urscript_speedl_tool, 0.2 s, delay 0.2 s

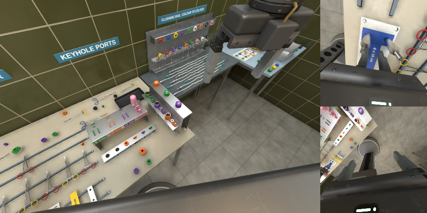R 163 177 229, 0 100 0, 99 0 14, 110. L -532 679 -116, 0 100 0, -59 0 81, 27. Base. Camera 699, 0 79 61, 100 0 0

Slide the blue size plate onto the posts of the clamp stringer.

speedl(in_tool([0.000, 0.000, 0.000, 0.00, 0.00, 0.00]), a=5) # right
rq_move(0) # right
speedl(in_tool([0.000, 0.000, 0.000, 0.00, 0.00, 0.00]), a=5) # left
rq_move(162) # left
set_base([0.000, 0.000, 0.00])
